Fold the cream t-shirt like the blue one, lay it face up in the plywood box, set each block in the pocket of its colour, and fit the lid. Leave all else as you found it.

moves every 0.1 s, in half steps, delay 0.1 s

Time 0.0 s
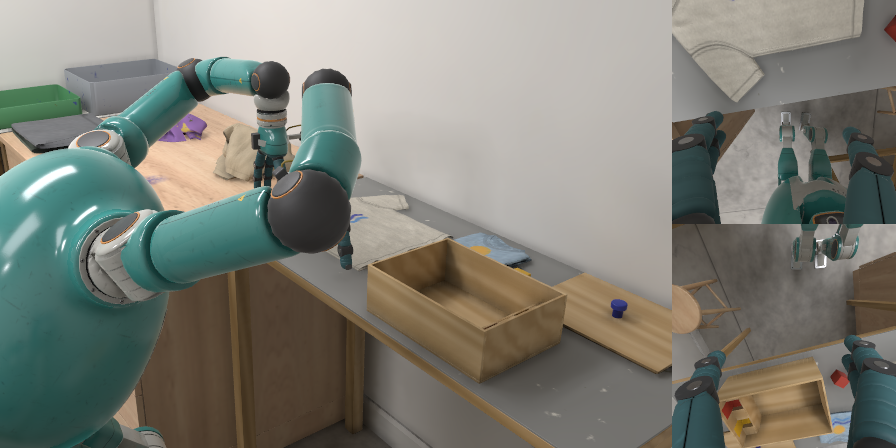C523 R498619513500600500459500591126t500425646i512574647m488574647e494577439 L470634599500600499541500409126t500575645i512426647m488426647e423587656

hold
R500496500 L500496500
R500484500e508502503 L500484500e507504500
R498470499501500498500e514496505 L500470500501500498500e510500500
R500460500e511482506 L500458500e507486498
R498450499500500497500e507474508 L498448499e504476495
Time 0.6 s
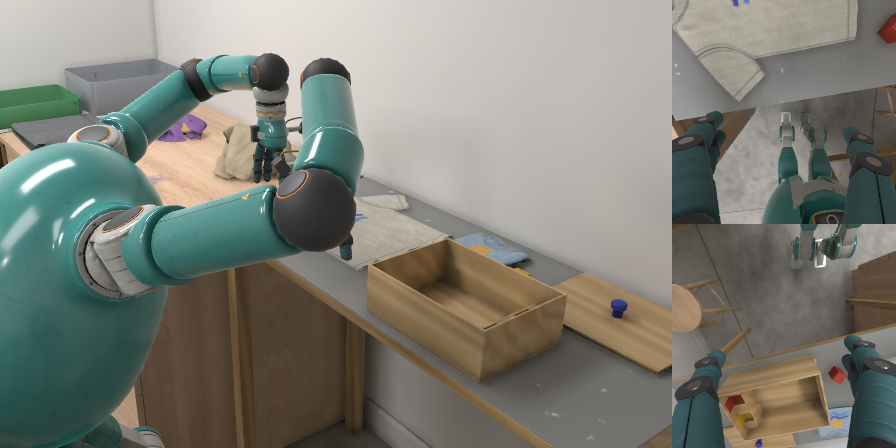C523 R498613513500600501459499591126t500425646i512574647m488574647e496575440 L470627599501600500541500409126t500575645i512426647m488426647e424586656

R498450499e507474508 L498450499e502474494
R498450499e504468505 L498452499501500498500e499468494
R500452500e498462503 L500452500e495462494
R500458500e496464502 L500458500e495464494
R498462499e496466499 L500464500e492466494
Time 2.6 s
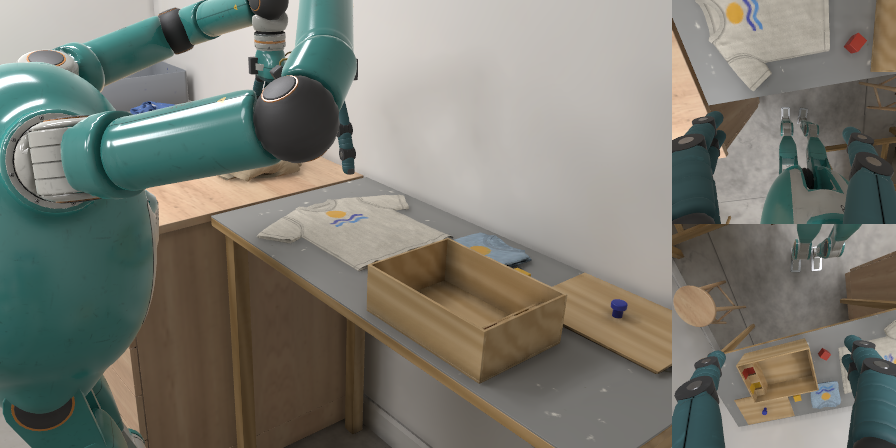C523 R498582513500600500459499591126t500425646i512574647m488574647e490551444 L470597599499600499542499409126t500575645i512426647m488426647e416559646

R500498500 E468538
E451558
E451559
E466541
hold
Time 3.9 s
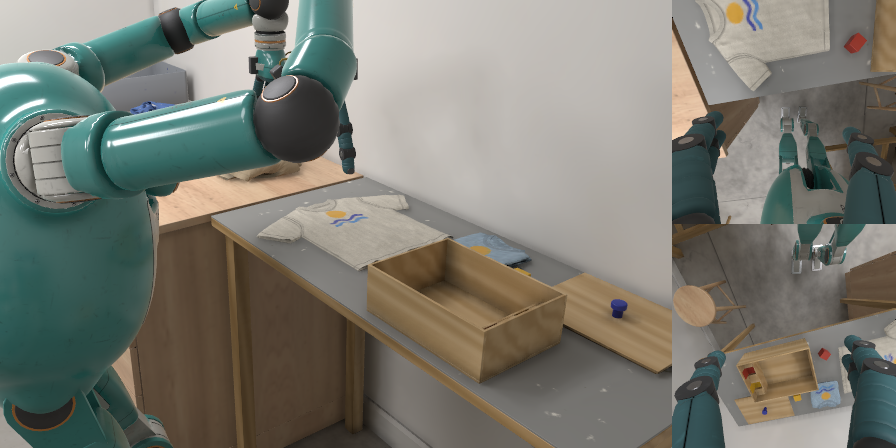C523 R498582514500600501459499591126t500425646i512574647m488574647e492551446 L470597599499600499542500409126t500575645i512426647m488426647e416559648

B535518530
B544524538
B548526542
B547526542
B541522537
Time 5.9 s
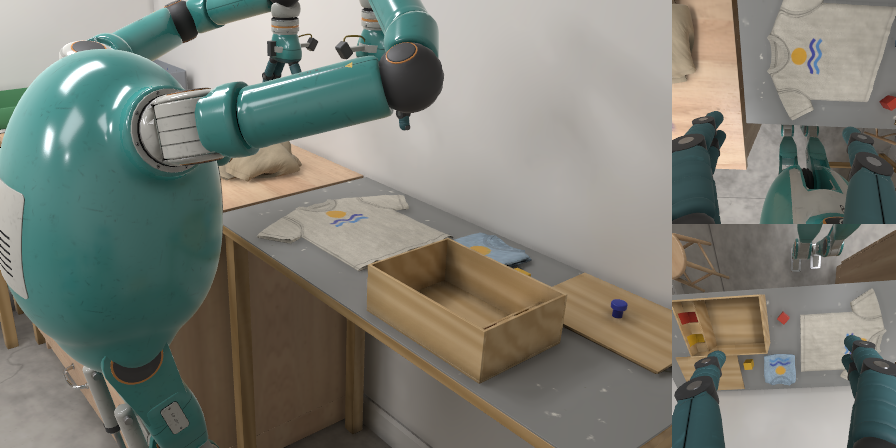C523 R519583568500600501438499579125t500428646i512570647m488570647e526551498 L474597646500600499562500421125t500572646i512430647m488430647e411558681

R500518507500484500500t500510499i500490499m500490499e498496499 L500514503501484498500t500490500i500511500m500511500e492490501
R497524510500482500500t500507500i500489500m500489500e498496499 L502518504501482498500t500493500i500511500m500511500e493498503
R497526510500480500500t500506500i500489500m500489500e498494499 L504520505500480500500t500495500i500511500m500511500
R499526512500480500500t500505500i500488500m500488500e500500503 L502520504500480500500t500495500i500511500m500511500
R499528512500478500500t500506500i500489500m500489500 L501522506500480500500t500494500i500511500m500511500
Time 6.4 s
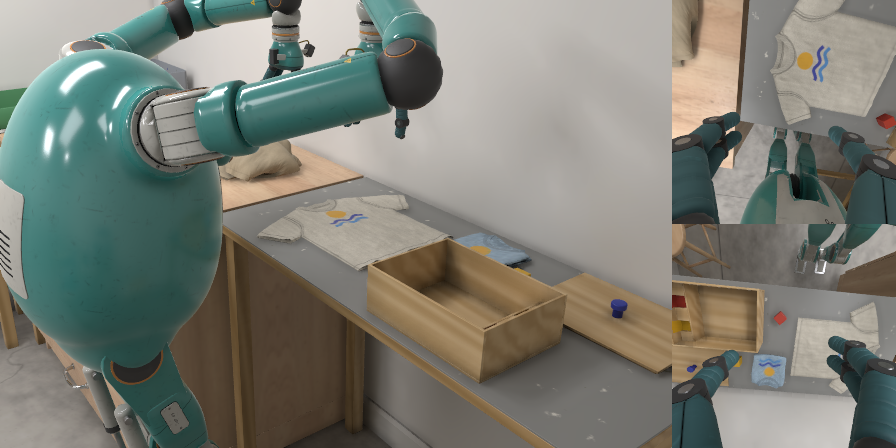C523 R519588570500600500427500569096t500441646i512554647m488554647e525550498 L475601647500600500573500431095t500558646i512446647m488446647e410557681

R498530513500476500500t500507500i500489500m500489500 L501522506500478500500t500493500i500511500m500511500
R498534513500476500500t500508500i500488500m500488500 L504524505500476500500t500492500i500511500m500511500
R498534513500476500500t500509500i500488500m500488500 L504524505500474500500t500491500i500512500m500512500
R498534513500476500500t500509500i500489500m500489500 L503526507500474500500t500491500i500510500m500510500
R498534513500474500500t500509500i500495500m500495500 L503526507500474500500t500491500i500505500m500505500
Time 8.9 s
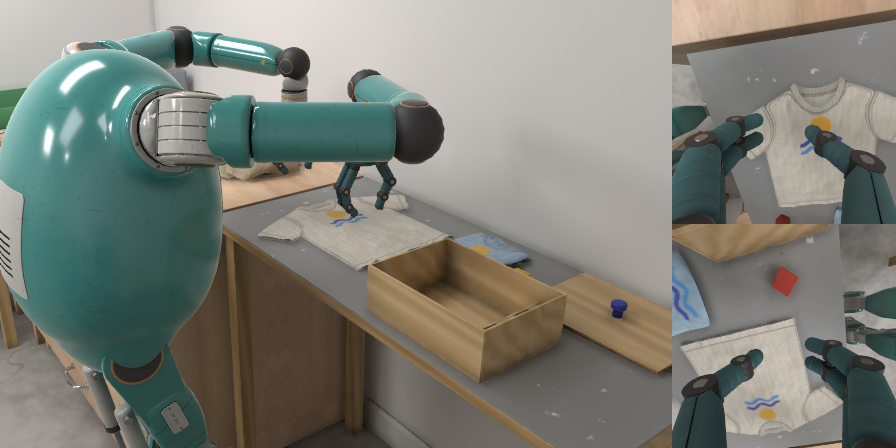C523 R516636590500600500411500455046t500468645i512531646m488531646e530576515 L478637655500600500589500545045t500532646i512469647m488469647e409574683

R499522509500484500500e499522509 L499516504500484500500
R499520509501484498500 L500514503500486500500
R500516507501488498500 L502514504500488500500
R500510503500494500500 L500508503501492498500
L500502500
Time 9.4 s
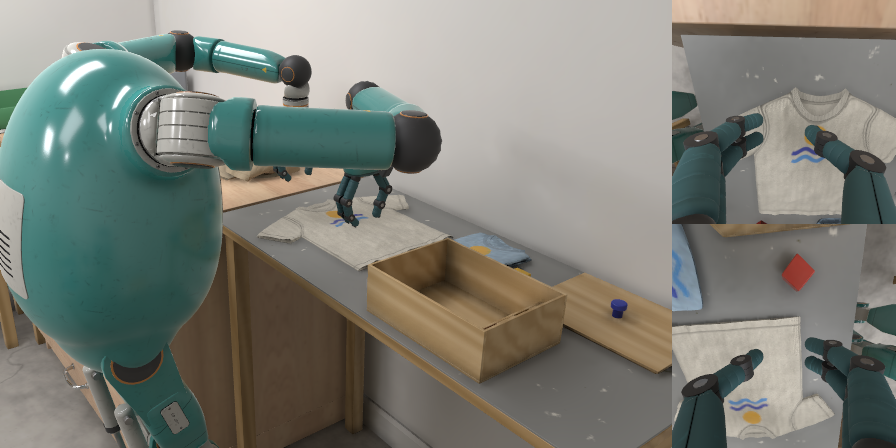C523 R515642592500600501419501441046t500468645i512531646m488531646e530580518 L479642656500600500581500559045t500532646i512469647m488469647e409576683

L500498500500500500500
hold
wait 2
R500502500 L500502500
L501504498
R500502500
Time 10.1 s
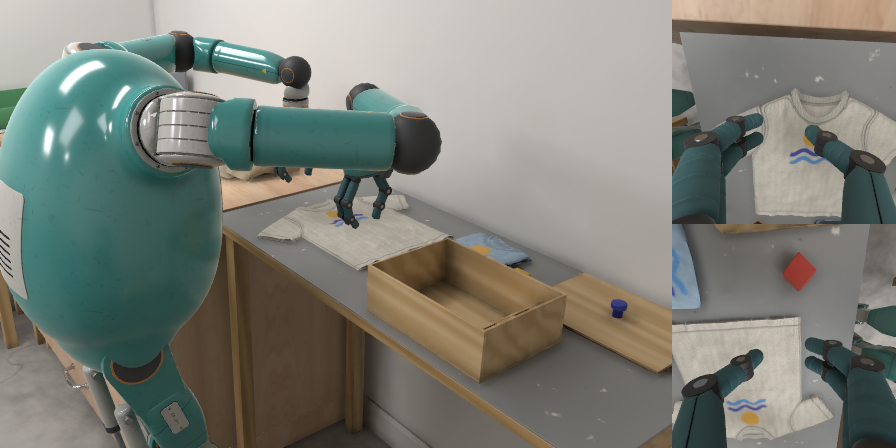C523 R515642592500600501419500441046t500468645i512531646m488531646e530580518 L479642656500600500580500559045t500532646i512469647m488469647e409576683

L500502500
hold
hold
R499512502t500501500 L501510498t500497500i500502500m500502500
R499524502t500509498i500493499m500493499 L501522496t500491498i500507499m500507499
R499530502t500503500i500497500m500497500 L501532496t500496499i500503499m500503499
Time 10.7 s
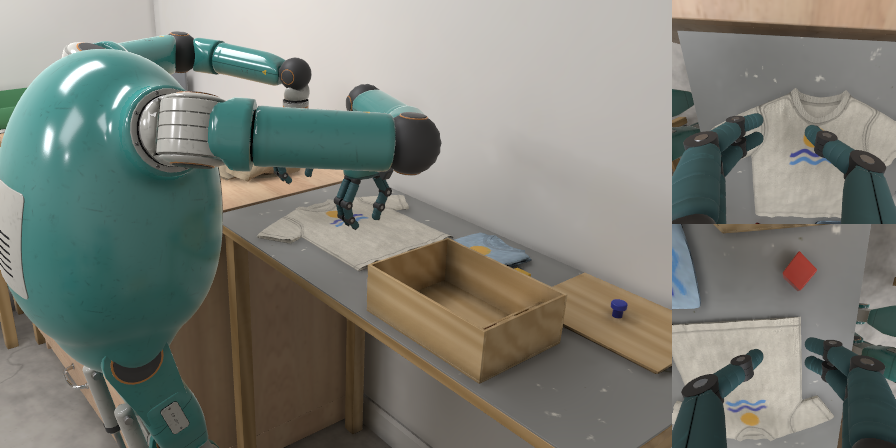C523 R515644592500600501419500441046t500468645i512531646m488531646e530581518 L479643656500600500580500559045t500532646i512469647m488469647e409577683

R500530503t500508498i500493499m500493499 L501532496t500490497i500508498m500508498
R502534501t500518494i500485496m500485496 L501534496t500503501i500498501m500498501
R502536501t500503500i500497500m500497500 L501536496
R499534502t500494502i500503501m500503501 L501536496t500506502
R499532502 L501532496
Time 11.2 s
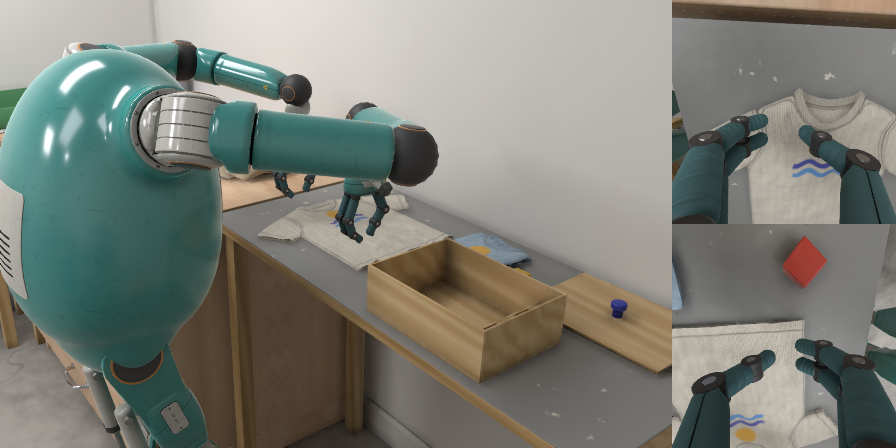C523 R515654593500600500419500441020t500482642i512520645m488520645e529587519 L479654655500600500580500559038t500528645i512473647m488473647e411583682

R499530502t500493502 L501528496
R500526500 L500526500
R500522500 L502524501
R500520500 L500520500
R500516500 L500516500
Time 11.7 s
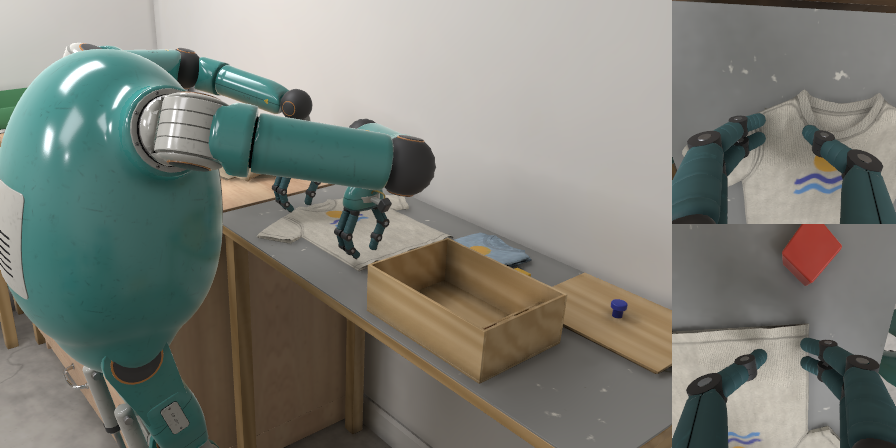C523 R515661593500600500419500441036t500472645i512526646m488526646e528591519 L479661654500600500580500559040t500529646i512472647m488472647e411587681

R502514501 L500514500
R500510500 L500510500
R500508500 L500506500
hold
L500502500
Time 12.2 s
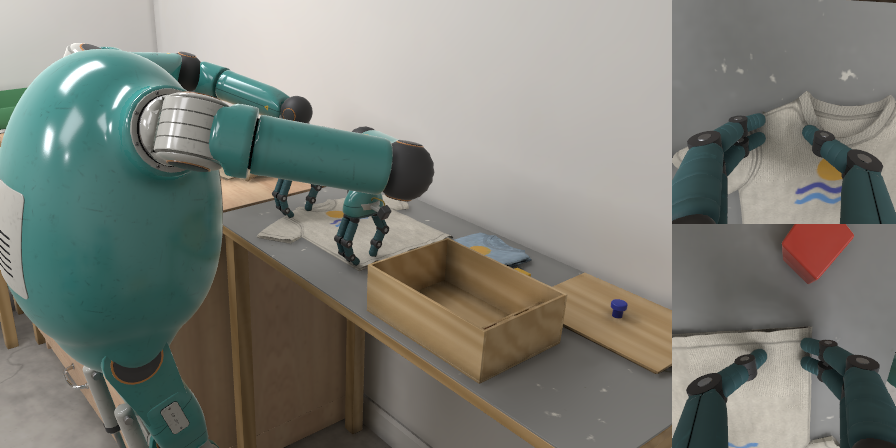C523 R515664593500600500419500441037t500472645i512526646m488526646e528592519 L479664654500600500580500559040t500529646i512472647m488472647e411588681

hold
hold
R500502500 L501502498
R500506500 L501506498
R500510500 L501508498
R500508500 L501508498
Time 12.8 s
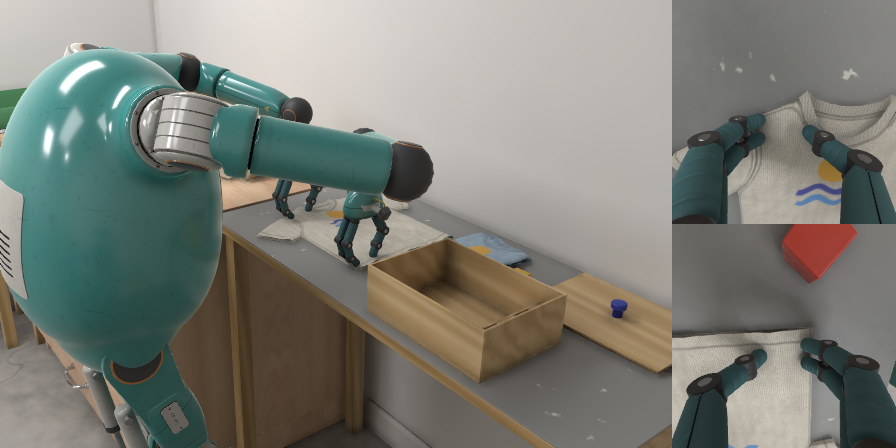C523 R515665593500600500419500441037t500472645i512526646m488526646e528593519 L479665654500600500580500559040t500529646i512472647m488472647e412588681

L501508498
Ri500501501m500501501
Lm500499500
hold
Rt500504500i500497501m500498501 Lt500496500i500505500m500504500
Rt500505500i500496501m500496501 Lt500495500
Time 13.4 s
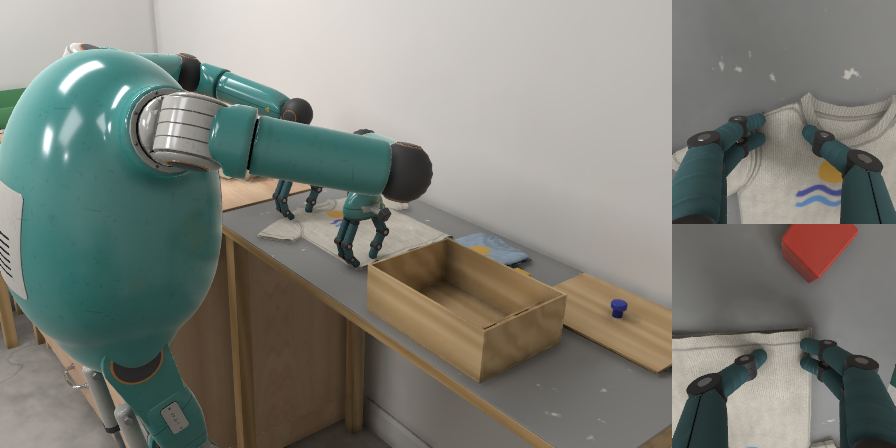C523 R515665593500600500419500441035t500473645i512525646m488525646e528593520 L479665654500600500580500559040t500529646i512472647m488472646e412589681

Li500505500
Rt500505500i500495500m500496500 Lt500495500i500505500m500504501
Rt500505500i500495500m500495500 Lt500495500i500505500m500504501
Rt500505500i500495500m500495500 Lt500495500i500505500
Rt500505500i500495500 Lt500495500i500505500m500505500
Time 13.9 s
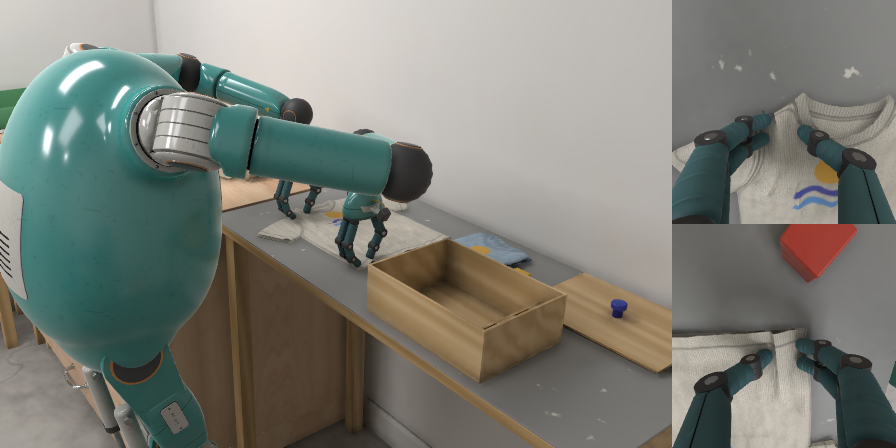C523 R515665593500600500419500441022t500480645i512519646m488520646e528593520 L479665653500600500580500559026t500522645i512479647m488477646e412589681

Rt500505500i500496500m500496500 Lt500495500i500505500m500505500
Rt500505500i500496500m500496500 Lt500495500i500505500
Rt500505500i500496500 Lt500495500i500505500m500504500
Rt500505500i500496501m500496501 Lt500495500i500505500m500504500
Rt500505500i500496501 Lt500495500i500505500
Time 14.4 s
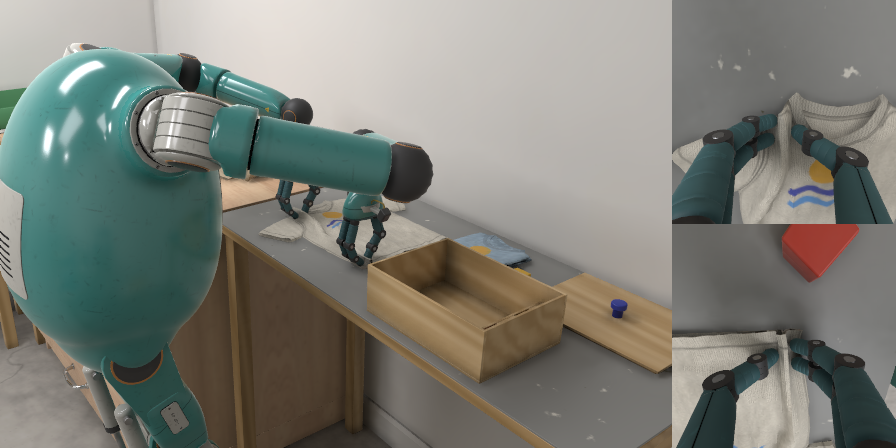C523 R515665593500600501419500441011t500486645i512514646m488515646e528593520 L479665653501600500580499559015t500516645i512485647m488483646e412589681

Rt500505500i500496500m500496500 Lt500495500i500505500m500504501
Rt500505500i500495500m500495500 Lt500495500i500505500
Rt500505500i500495500m500495500 Lt500496500i500505500m500504500
Rt500505500 Lt500496500i500505500m500504500
Rt500506499i500495500m500495500 Lt500495500i500506500m500505500
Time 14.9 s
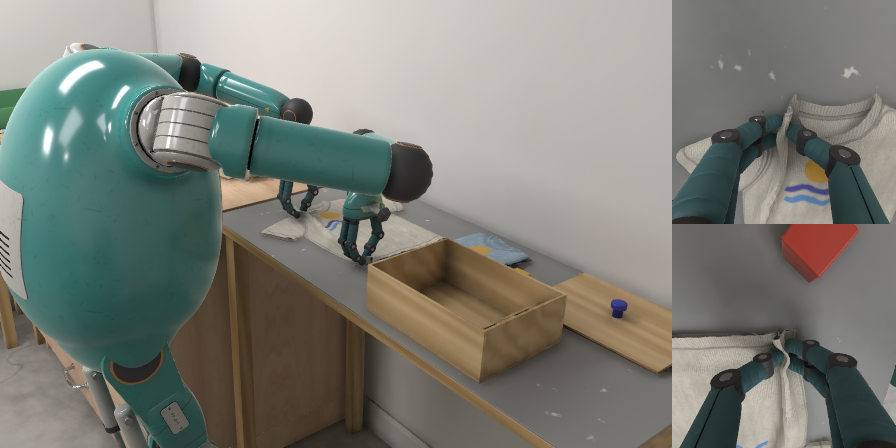C523 R515665593500600501419500441001t500491646i512509647m488510647e528593520 L479665653501600500580499559004t500510645i512491647m488488646e412589681

R501508498t500501499i500494500m500495500 Lt500499500
Rm500494500 Lt500500499i500507499m500505500
Ri500499499m500494499 Lt500500499i500502499m500506500
Rm500493499 Lm500506500
Rt500508497i500494498m500495498 Lm500506500
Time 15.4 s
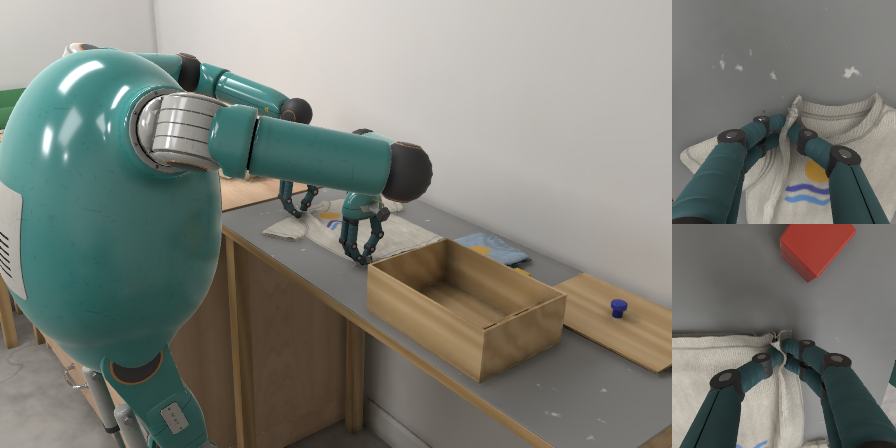C523 R515665593500600501419500441000t500490646i512507647m488506647e528593519 L479665653500600500580500559002t500512646i512494647m488492647e412589681

Rt500520490i500484493m500486493 Lt500487494i500512495m500509496
Rt500530481i500475487m500478487 Lt500476487i500521490m500517491
Rt500533478i500474485m500475485 Lt500467479i500528484m500524485
hold
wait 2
R501496498 L499498502
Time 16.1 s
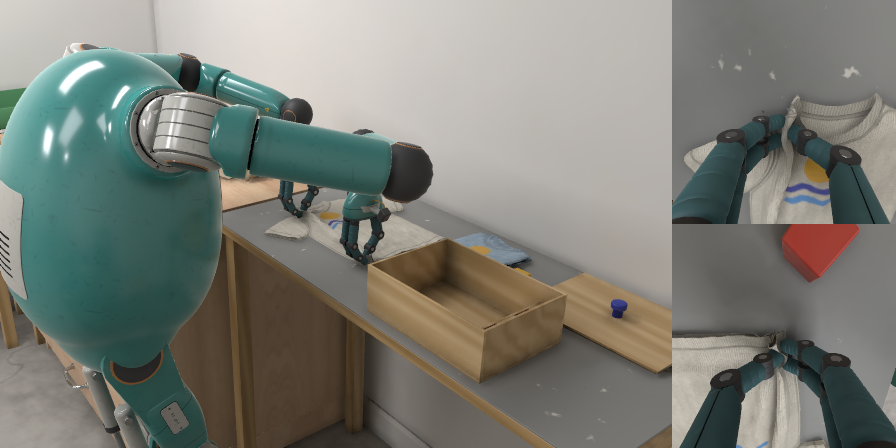C523 R515665593500600501419501441000t500492645i512504646m488504646e528593519 L479665653501600500580499559000t500511645i512494647m488494646e412589681

R501486498 L499490502
R500478500 L500480500
R498472499 L498472499
R498468499 L496470499
R500466500 L496470499
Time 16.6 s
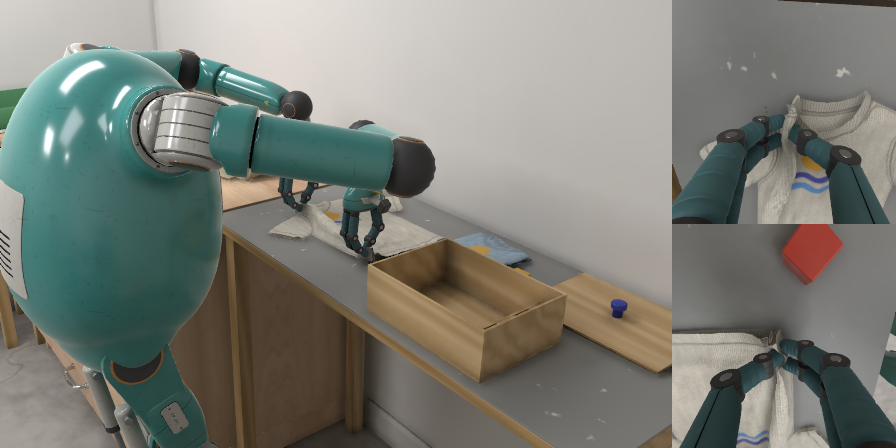C523 R515660593500600501419501441000t500492645i512504646m488504646e528590519 L479660653500600500580499559000t500511645i512494647m488494646e412586681

R500464500 L497470498e499476504
R500464500 L496468495
R498462499 L495466496
R497460498 L494464495
R495458496 L492464494
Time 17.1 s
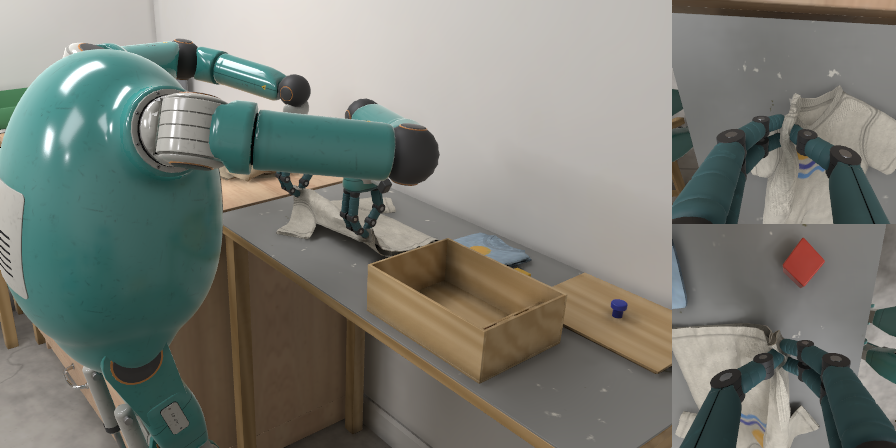C523 R515648593500600501419500441000t500492645i512504646m488504646e529584518 L478649652500600500581499559000t500511645i512494647m488494646e410580683

R496458495 L490464493
R494458495 L489464492
R492458497 L489464492
R492460494 L487464491
R490460493 L487466491
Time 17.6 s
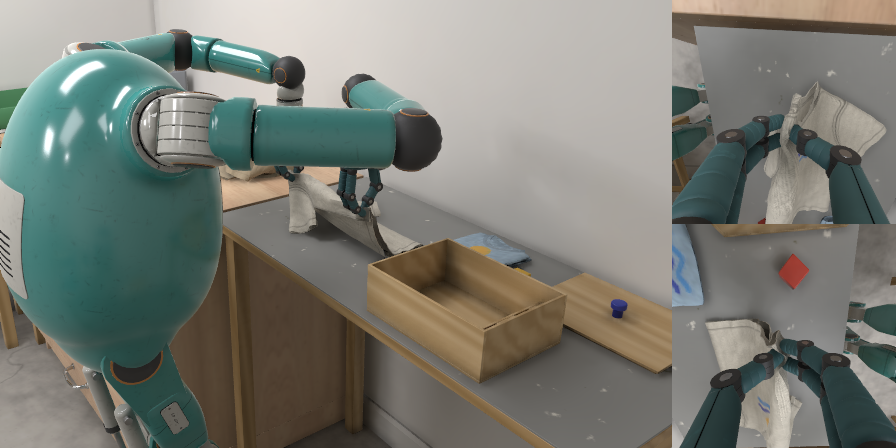C523 R513636591500600501419500441000t500492645i512504646m488504646e530578518 L475639650501600500580499559000t500511645i512494647m488494646e408574684

R490460493 L484468488
R490462493e501472498 L485468489
R490464493e500472500 L487470488
R490466493 L485472487
R490470493 L485474489
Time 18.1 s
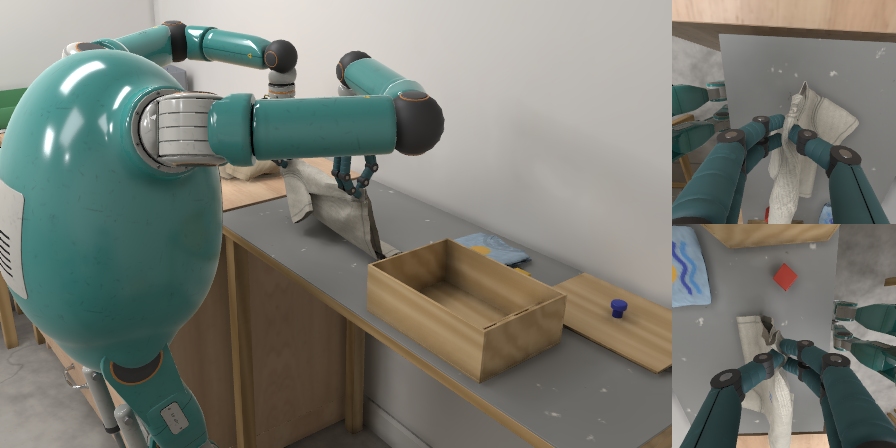C523 R510625590500600501419500441000t500492645i512504646m488504646e530571517 L471630647500600500580499559000t500511645i512494647m488494646e406570684

R489474495 L487478491
R491476496 L489482492
R494480495 L489484492
R497488498498500499500
L498498499
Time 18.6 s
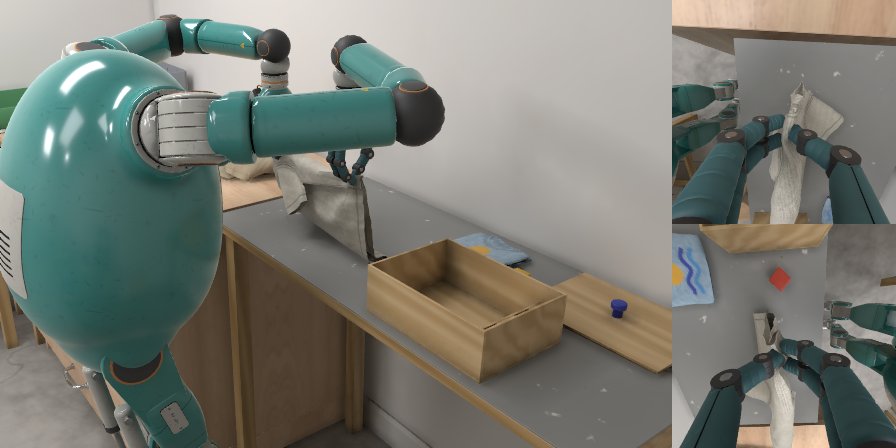C523 R508619588500600501419500441000t500492645i512504646m488504646e530569516 L468625645500600500580500559000t500511645i512494647m488494646e405567685

hold
hold
hold
hold
hold
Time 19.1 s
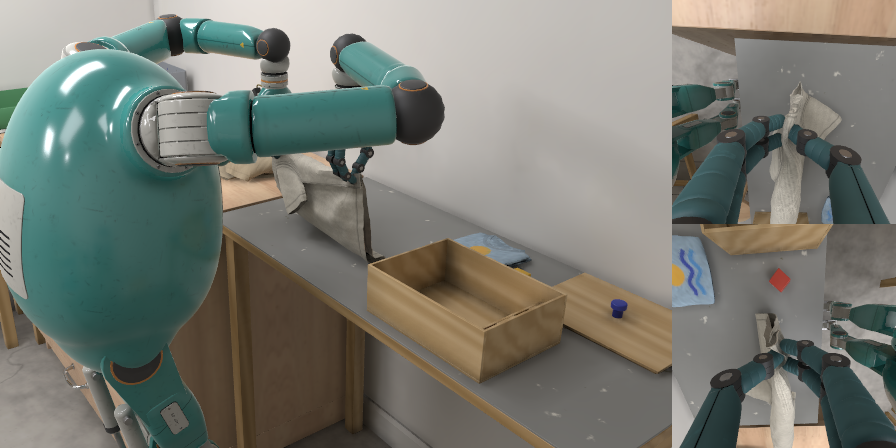C523 R508619588500600500419500441000t500492645i512504646m488504646e530568517 L468625645500600500580500559000t500511645i512494647m488494646e405567685

hold
hold
hold
hold
hold
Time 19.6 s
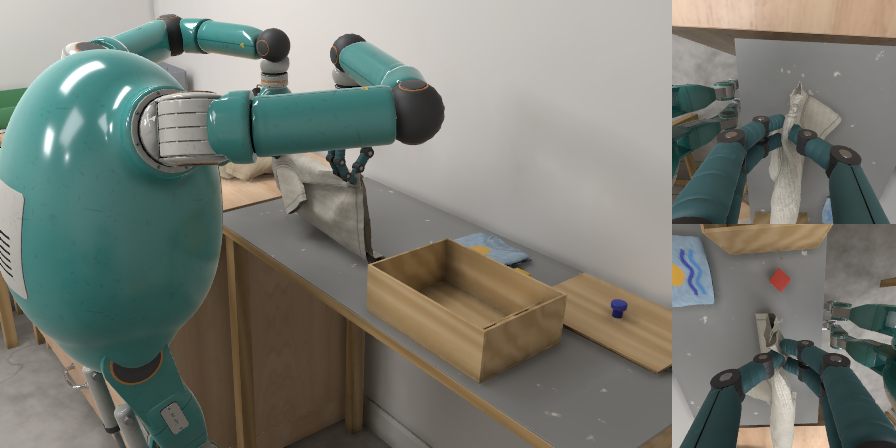C523 R508619588500600500419500441000t500492645i512504646m488504646e530568517 L468625645500600500580500559000t500511645i512494647m488494646e405567685

R495492496 L497492498
R490484493501500498500 L492484494501500498500
R490478490 L487478491
R488478489501500498500 L485476489501500498500
R485474489502500497500 L485474489502500497500
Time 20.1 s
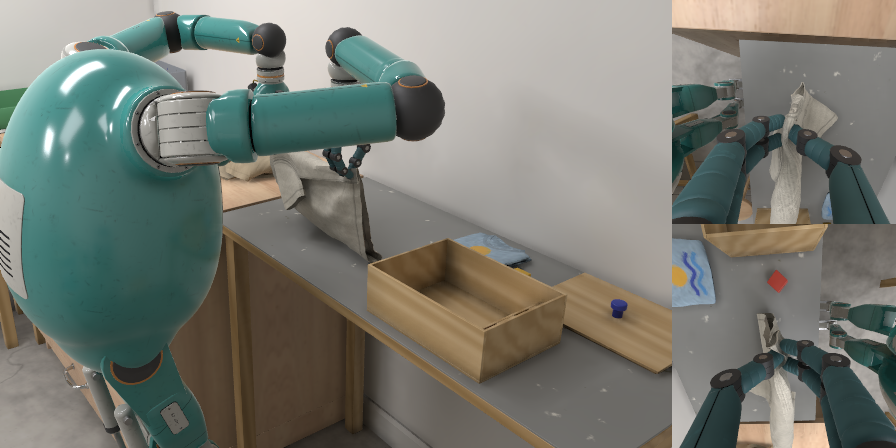C523 R506615587502600501419502441000t500492645i512504646m488504646e530566516 L466621643502600501580498559000t500511645i512494647m488494646e403565685

R485472489 L484472488
R484468488502500497500 L482470487501500498500
R482468487 L482468487502500497500
R482466487502500497500 L481468486
R482466487 L479466485502500497500
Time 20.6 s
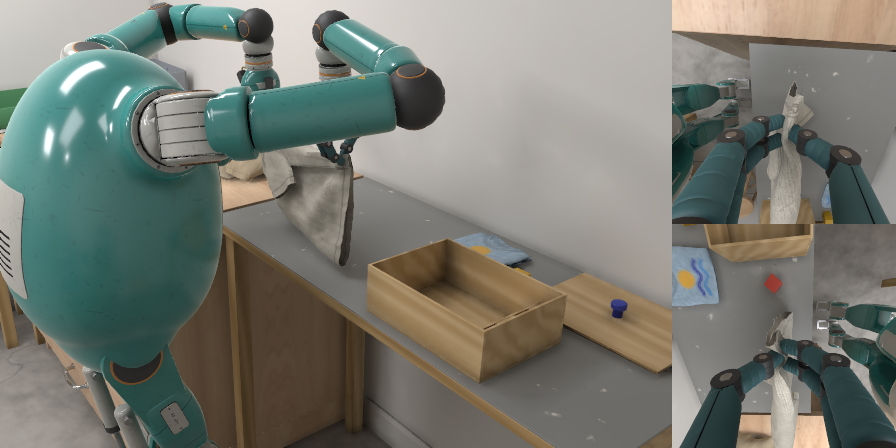C523 R501606583505600503420506441000t500492645i512504646m488504646e529561514 L461612640504600503580495559000t500511645i512494647m488494646e401560685

R482466484502500497500 L481466486
R482464484 L481466486503500500500
R482464487502500497500 L481464486502500497500
R482466487502500497500 L479466485502500497500
R481466486502500497500e489462487 L481466486502500497500
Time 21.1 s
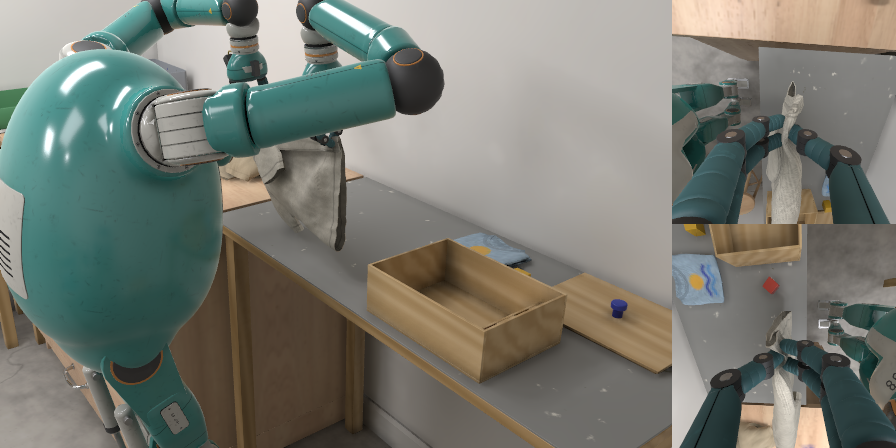C523 R497596580508600506420510441000t500492645i512504646m488504646e528555513 L456602636508600506580491559000t500511645i512494647m488494646e398554684

R482466487e487452483 L482468487
R484468488501500498500e489460487 L482468487501500498500
R484474488501500498500 L484474488501500498500e491476496
R485472489502500497500 L485472489502500497500e490474493
R488474489 L485474489
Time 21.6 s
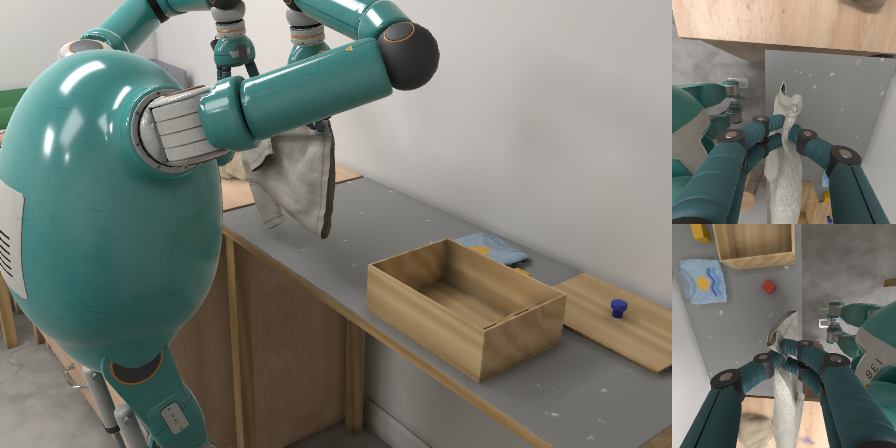C523 R492587576510599508420513441000t500492645i512504646m488504646e525545510 L451594632510599507580487559000t500511645i512494647m488494646e396547683

R490480490501500498500 L487480491501500498500
R490482493501500498500 L490484493
L495490496
hold
R500500500
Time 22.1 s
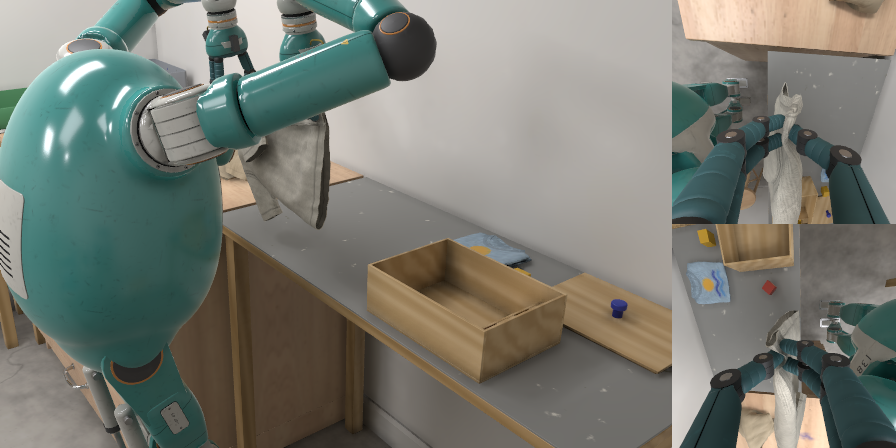C523 R490583575511599508420514441000t500492645i512503646m488504646e524543509 L449590631511599508580486559000t500511645i512494647m488494646e395545682

hold
hold
L500500500501500498500
hold
R502498501
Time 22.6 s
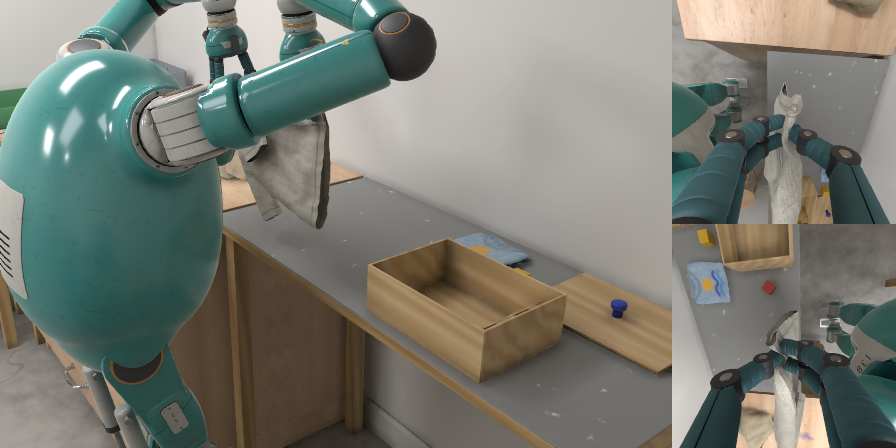C523 R490583575511599508420514441000t500492645i512503646m488504646e524543509 L449590631512599508580486559000t500511645i512494647m488494646e395545682

L500500500
hold
hold
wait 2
R495502496 L495500496499500502500
R489502492499500502500 L489500492498500503500
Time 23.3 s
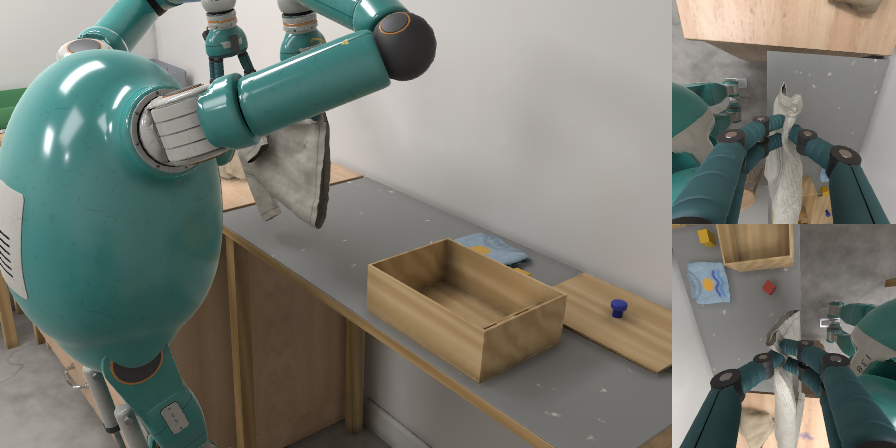C523 R490583575511599508420514441000t500492645i512503646m488504646e524543509 L449590631512599508579486559000t500511645i512494647m488494646e395545682

R487500491498500503500 L485500489498500503500
R487500491498500503500 L485502489498500503500
R485502489496500505500 L485504489496500505500
R485504489496500505500 L484504491496500505500
R484506491496500505500 L484504491496500505500
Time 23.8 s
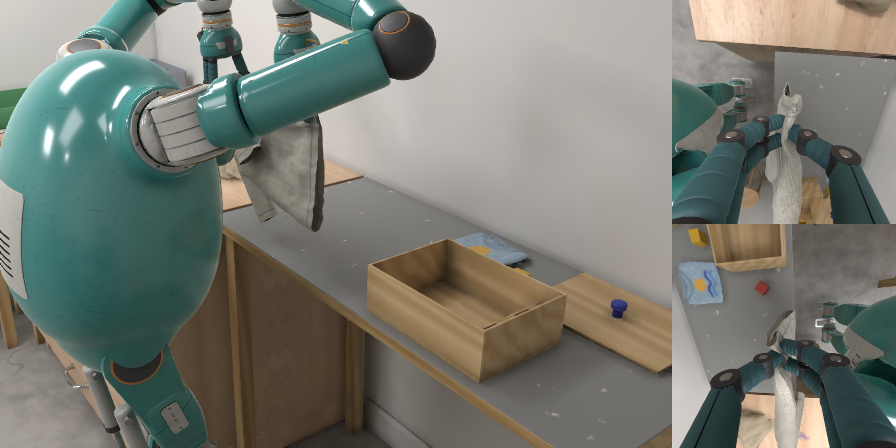C523 R487583572508599506420510441000t500492645i512504646m488504646e524542509 L445591628508599506580490559000t500511645i512494647m488494646e395545682

R483506490496500505500 L485506489496500505500
R485506489496500505500 L485506489496500505500
R487508491496500505500 L487508491496500505500
R490510493495500506500 L487508493495500506500
R492510494495500506500 L491510496495500506500
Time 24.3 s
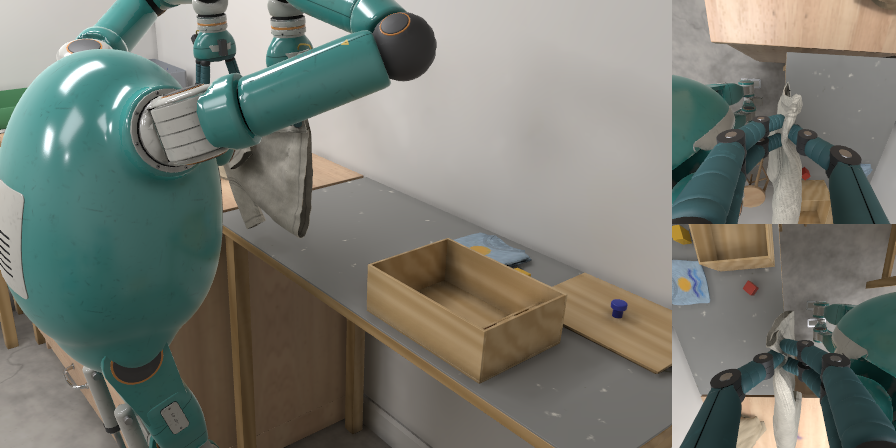C523 R482585569503600503420504440000t500492645i512504646m488504646e525543509 L441593625503600502580496559000t500511645i512494647m488494646e394546683

R495510496496500505500 L497512498496500505500
R496514499496500505500 L498514499496500505500
R497522500 L497520500
R500528500498500503500 L499528502498500503500
R500534500498500503500 L499536502498500503500
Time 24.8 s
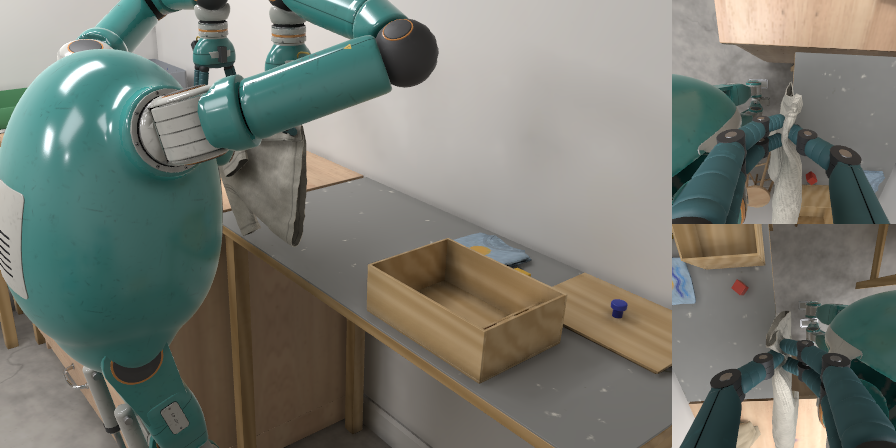C523 R481590569499600499420499440000t500492645i512504646m488504646e526547510 L439597624499600499580501560000t500511645i512494647m488494646e395549684

R500540500498500503500 L500540500498500503500
R500544500498500503500 L500544500498500503500
R499544502498500503500 L499544502498500503500
R499542502498500503500 L499542502498500503500
R499540502498500503500e504518501 L499540502498500503500
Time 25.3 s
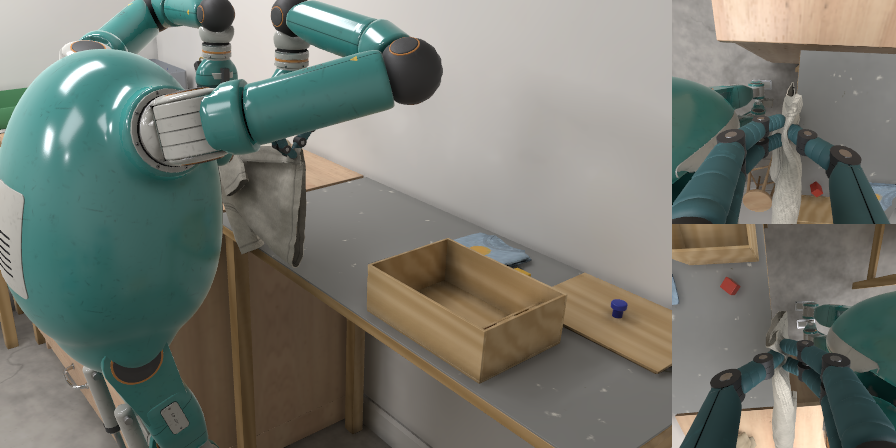C523 R480601569495600497420494440000t500492645i512504646m488504646e528554511 L439609625496600497580505560000t500511645i512494647m488494646e396556685

R499532502498500503500 L499534502498500503500
R500524503 L500524503
R504518508 L504518508
R507512515502500497500 L507512515502500497500
R514508525504500495500 L514508525504500495500
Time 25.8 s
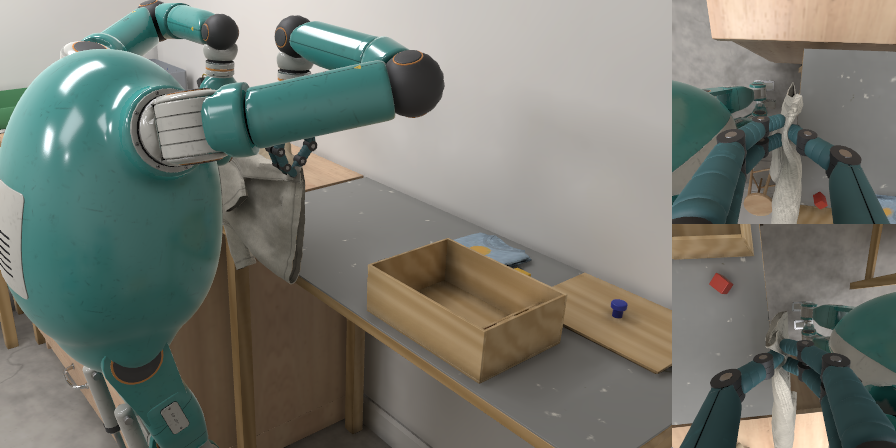C523 R481609570494600496420493441000t500492645i512504646m488504646e528557513 L440616626494600495580507559000t500511645i512494647m488494646e395560686

R521506532504500495500 L521506532504500495500
R527506537504500495500 L526506539504500495500
R531506539504500495500 L531506539504500495500
R533506539504500495500 L532506538504500495500
R534506535 L534506535
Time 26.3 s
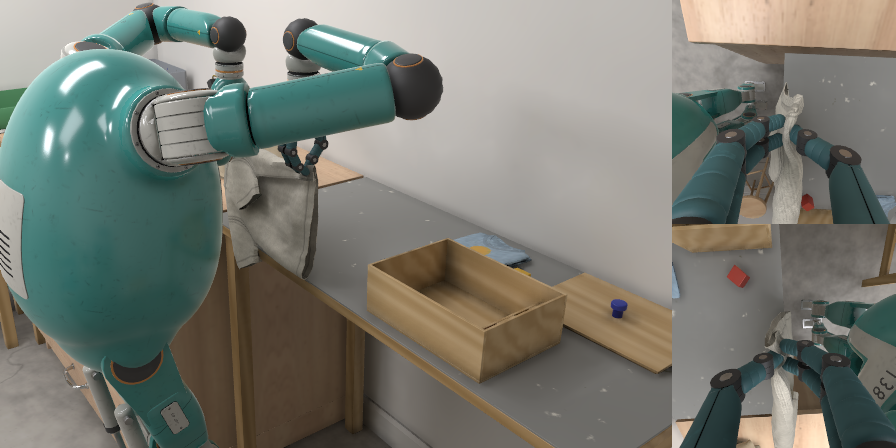C523 R487611579498600498420498440000t500492645i512504646m488504646e529559517 L445618635498600498580502559000t500511645i512494647m488494646e392561687

R533508529502500497500 L533508529502500497500e506502499
R531510525 L533510526e510502500
R531510522e501504506 L532510523e513506499
R532512523e499504504 L532512523
R533508526 L532510523
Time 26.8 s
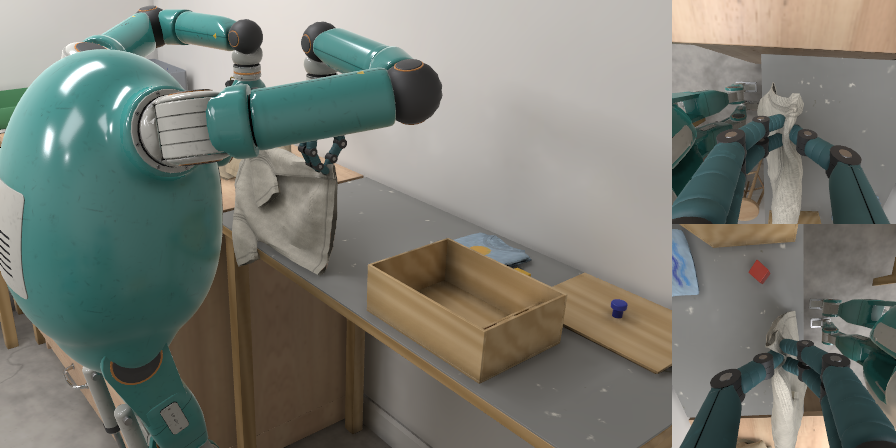C523 R497614588500600500420500440000t500492645i512504646m488504646e529561520 L456621643500600500580500559000t500511645i512494647m488494646e395563687

R532514523 L532514523
R531514522 L531514522
R531512522 L531512522
R531512522 L531512522
R531514522 L531514522
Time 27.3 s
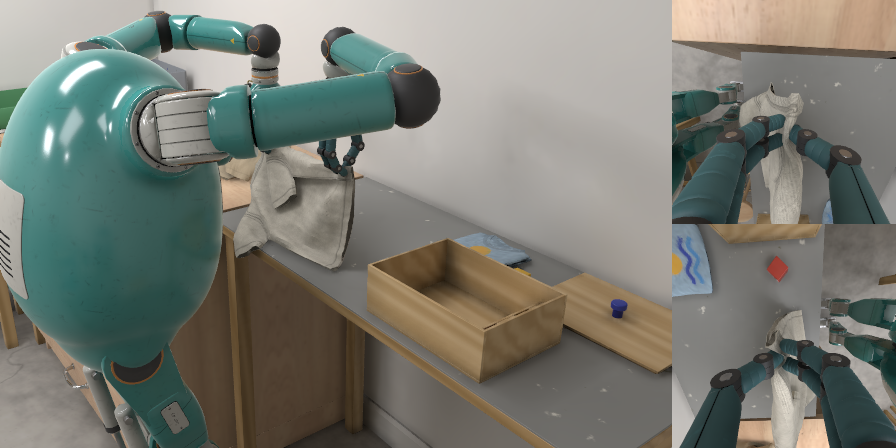C523 R505617594500600500420500440000t500492645i512504646m488504646e529564522 L463624649500600500580500559000t500511645i512494647m488494646e398566686

R528514523 L529514521
R528514523 L528514520
R528512520 L526512522
R526512519502500501500 L526512519
R526512519 L526512519
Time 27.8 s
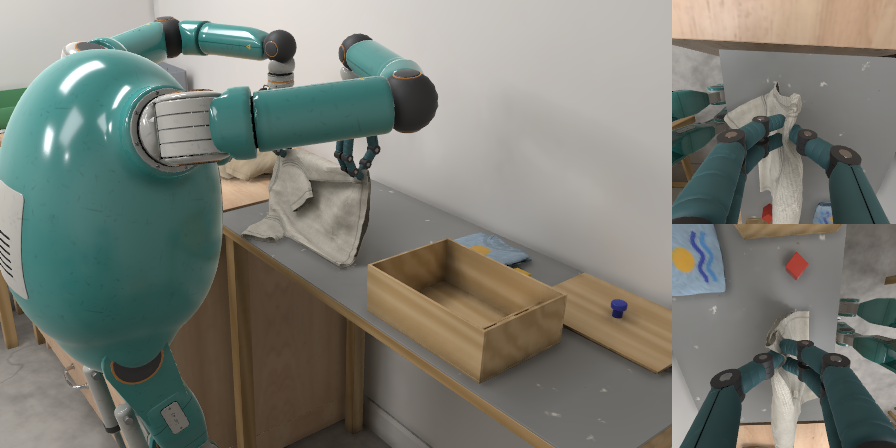C523 R513621599500600500420500440000t500492645i512504646m488504646e529566526 L471628655500600500580500559000t500511645i512494647m488494646e403569685

R524512518 L524512518
R523510516 L523512516
R520510517 L521512515
R521510515 L519510514
R518510513 L518508513
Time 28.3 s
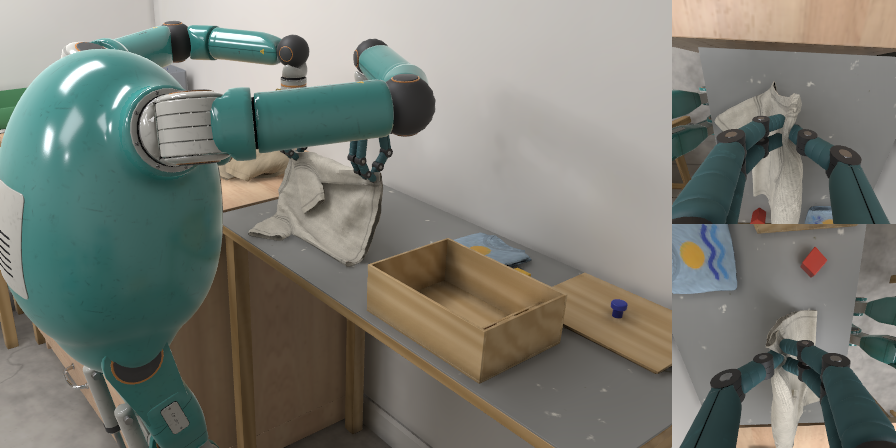C523 R520624605500600500420500440000t500492645i512504646m488504646e528569530 L479632660500600500580500559000t500511645i512494647m488494646e408571684

R510506507 L511506508
L503502502
hold
hold
hold
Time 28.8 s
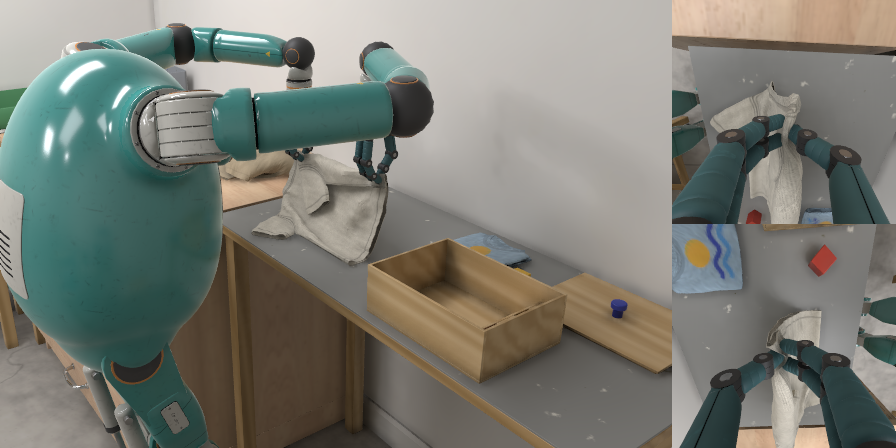C523 R522625606500600500420500440000t500492645i512504646m488504646e528569531 L480633662500600500580500559000t500511645i512494647m488494646e409572683

hold
R500502500
hold
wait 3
R506506505 L506506505
R513512509 L515512511
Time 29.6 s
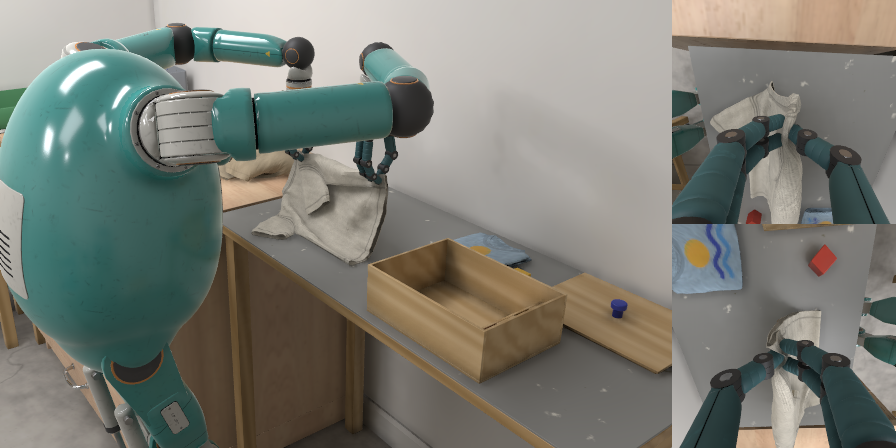C523 R522626606500600500420500440000t500492645i512504646m488504646e528570531 L481633662500600500580499559000t500511645i512494647m488494646e409572683

R516516512501500498500 L518516513
R518516513 L519516514
R521518515 L519518514
R520522517501500498500e497504515 L521520515
R523524516 L523522516
